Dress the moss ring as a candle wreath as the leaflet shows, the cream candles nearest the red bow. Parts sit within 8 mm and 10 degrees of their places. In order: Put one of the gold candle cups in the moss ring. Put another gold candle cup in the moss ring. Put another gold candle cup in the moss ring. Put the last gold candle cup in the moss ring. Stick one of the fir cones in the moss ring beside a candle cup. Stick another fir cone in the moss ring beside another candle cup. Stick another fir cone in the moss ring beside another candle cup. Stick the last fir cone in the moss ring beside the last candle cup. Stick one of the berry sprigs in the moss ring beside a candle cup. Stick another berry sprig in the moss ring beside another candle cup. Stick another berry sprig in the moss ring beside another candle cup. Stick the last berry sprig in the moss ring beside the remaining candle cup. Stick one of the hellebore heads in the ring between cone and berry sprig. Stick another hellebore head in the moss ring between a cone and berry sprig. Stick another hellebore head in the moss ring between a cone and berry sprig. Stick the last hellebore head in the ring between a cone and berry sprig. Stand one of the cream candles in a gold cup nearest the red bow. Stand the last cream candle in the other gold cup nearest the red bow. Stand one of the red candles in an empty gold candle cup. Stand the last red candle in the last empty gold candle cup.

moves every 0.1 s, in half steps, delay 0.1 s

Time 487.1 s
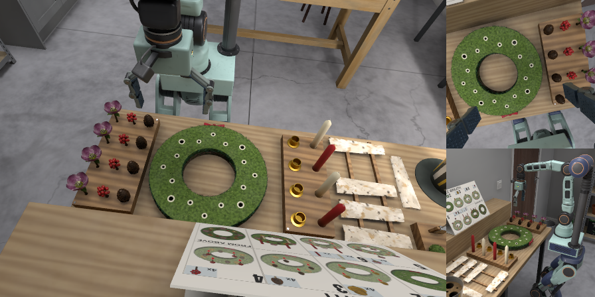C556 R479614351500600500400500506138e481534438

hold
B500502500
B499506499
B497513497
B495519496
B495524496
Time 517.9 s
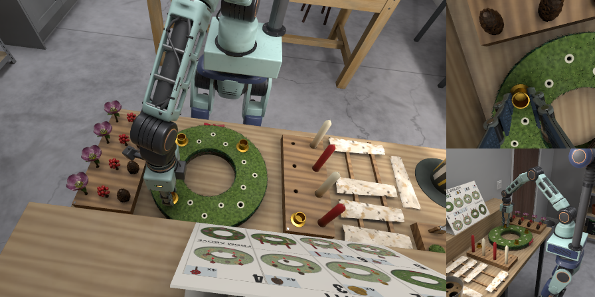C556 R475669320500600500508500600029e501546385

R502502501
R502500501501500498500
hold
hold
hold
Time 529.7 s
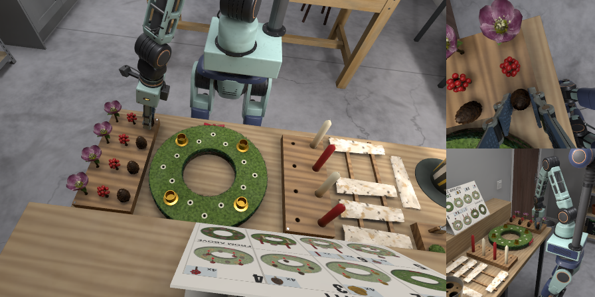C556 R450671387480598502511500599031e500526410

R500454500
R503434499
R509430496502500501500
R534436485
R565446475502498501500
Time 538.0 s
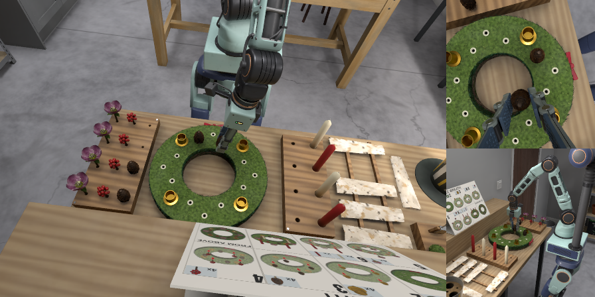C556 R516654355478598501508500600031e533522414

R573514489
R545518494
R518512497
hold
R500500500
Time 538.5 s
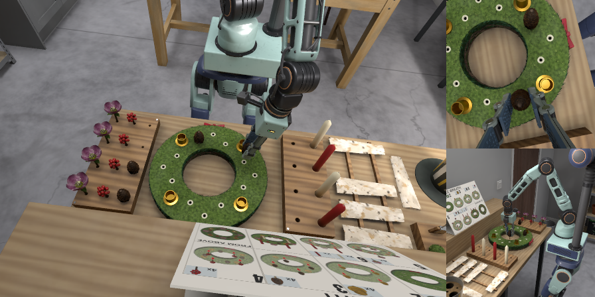C556 R530657353479598501508501600031e538524411

hold
R500502500
R499516502
R497530501
R498530499
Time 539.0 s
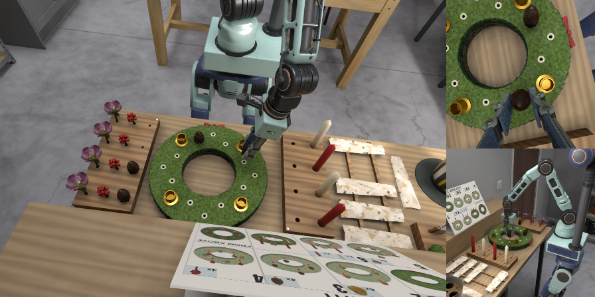C556 R530660353479598501508501600031e539526409

R500524500
R502522501
R500524500
R500528500
R500528500
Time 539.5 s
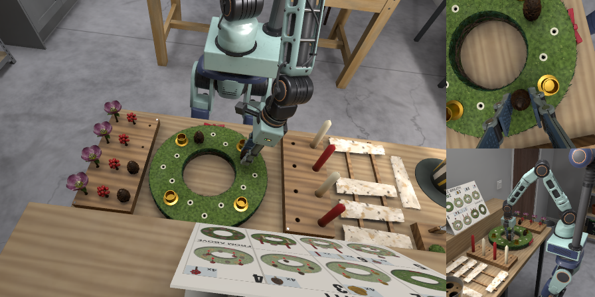C556 R530667353479598501508501600031e541529405

R500518500
hold
hold
R500502500501498498515
R500500500
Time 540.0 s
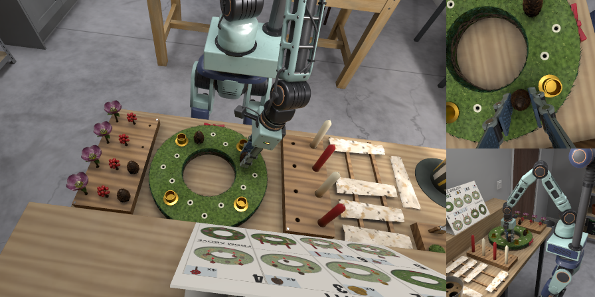C556 R530669353479598501507500600031e541530403

R500498500500500500500
R502490501
R500472500
R497454501
R491440499
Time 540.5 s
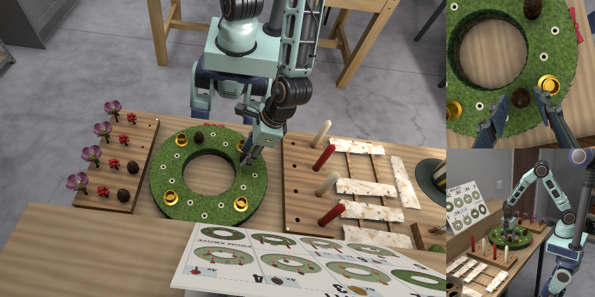C556 R530663353480598501507501600046e539527407

R479434497
R445444491
R415460488502502501500
R401476487
R400488486500502500500
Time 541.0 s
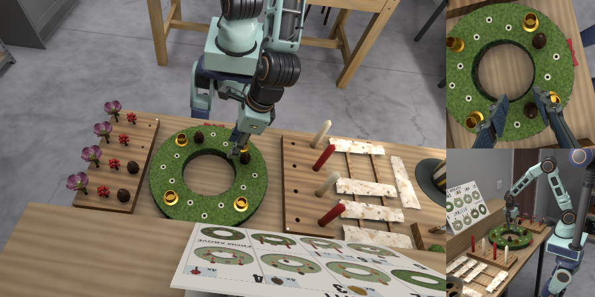C556 R514650351480598502508500600046e531522414

R394496488
R393500485
R396504484499502502500
R394506488e457512475
R397508487
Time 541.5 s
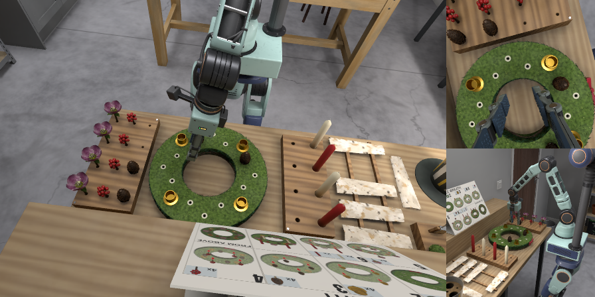C556 R485650348480598502510500600046e520524408

R397510487
R397512487499502502500
R399514488
R401518487
R410520488
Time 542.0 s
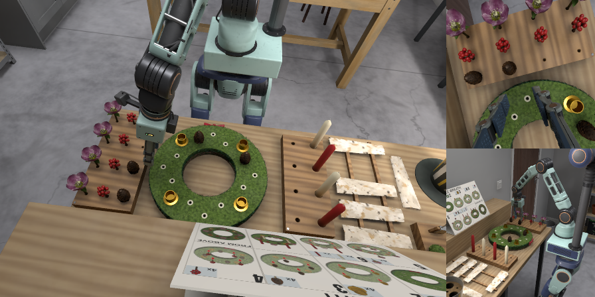C556 R456654344480598502511500599046e507531400

R433518492
R456516496499502502500
R480510498
hold
R500498500
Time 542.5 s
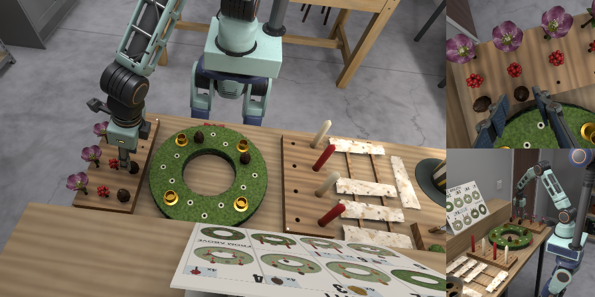C556 R446657343479598502511500599046e501535396

hold
hold
hold
R501528498
R499556497
R499564497
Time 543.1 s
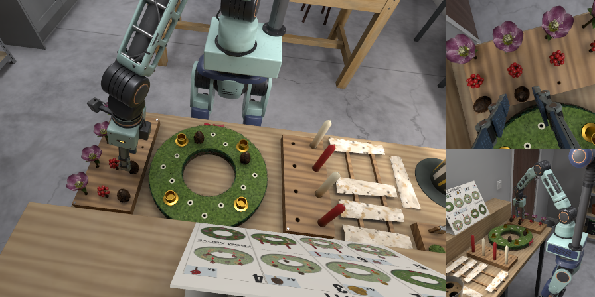C556 R446661343479598502511500599046e500538393

R500554500500500500481
R502530501
R502512501
R500502500
hold
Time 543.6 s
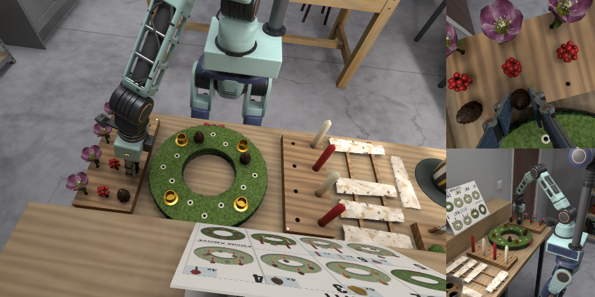C556 R446671342479598502511500599031e499542390

hold
R500502500500500500494
hold
hold
R500482500
R500460500
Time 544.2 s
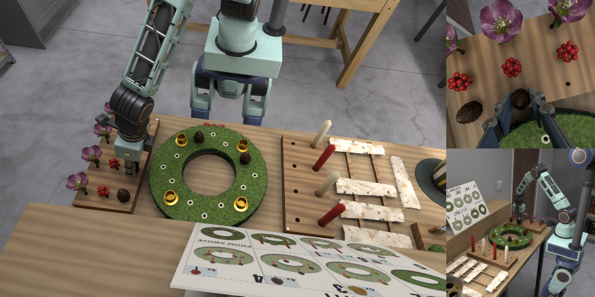C556 R446669342479598502511500599031e500541390

R500444500
R506444497
R528450491500498500500
R556460484500496500500
R579474479
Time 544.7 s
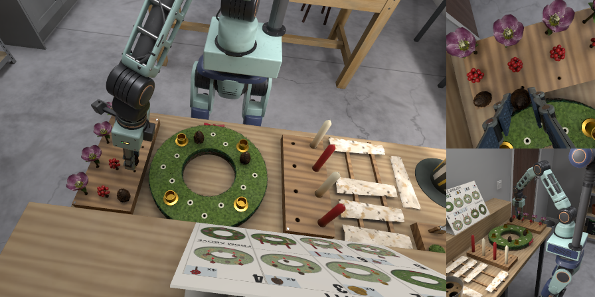C556 R452656341479598501510501600031e505534397

R587488476503498499500
R587498476501498498500
R578506480500498500500e528498500
R559512486500498500500e518502497
R536514490e513504494
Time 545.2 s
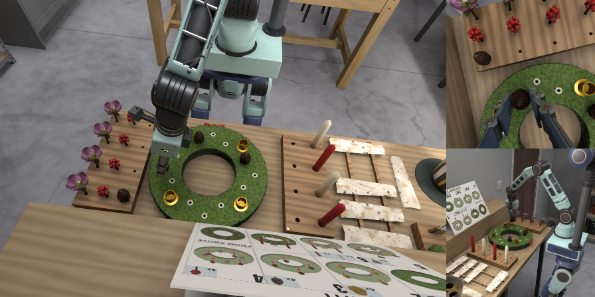C556 R473655335478598501508500600031e515532397

R516510496499498497500
hold
hold
hold
R499516502
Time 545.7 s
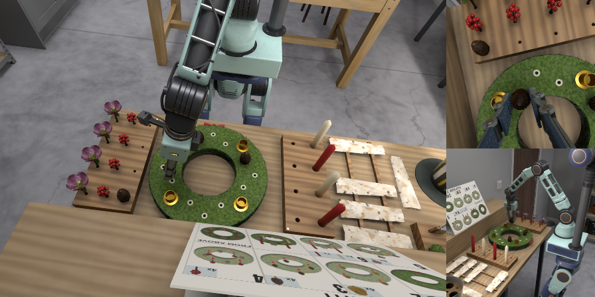C556 R475657334479598501507501600031e515533396

R499532502
R500532500
R500524500
R500520500
R500524500
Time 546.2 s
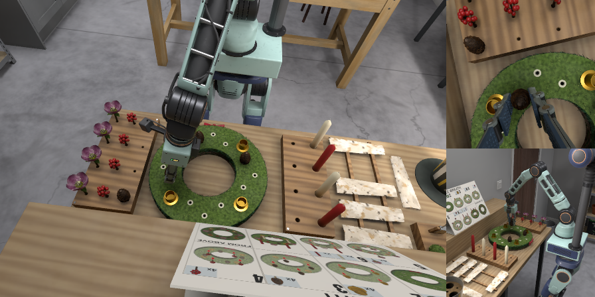C556 R475664335479598501507500600031e515536392

R500528500
R500528500
R500518500
hold
hold
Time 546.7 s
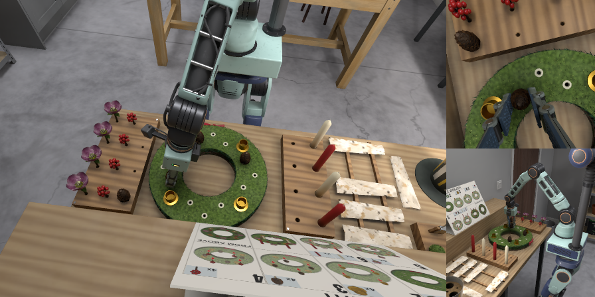C556 R475669335479598501507501600031e515538390

R500502500500500500515
hold
R500498500
R500490500
R500474500
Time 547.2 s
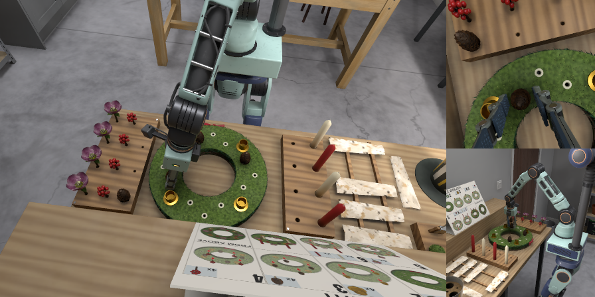C556 R475668335479598501507501600046e515538390

R498456499
R495440497
R485436494
R459450483502502501500
R432468470502504501500
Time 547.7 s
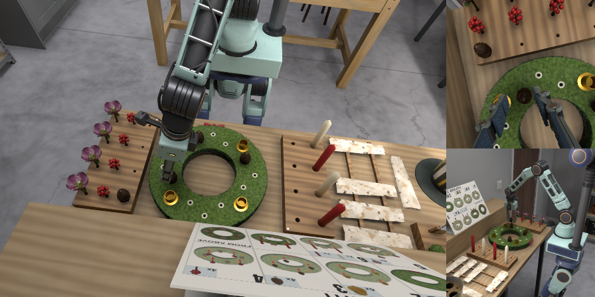C556 R471654333479598501507501600046e514533396

R416488461
R410502460500502500500
R415512460500504500500
R423520465
R443524474
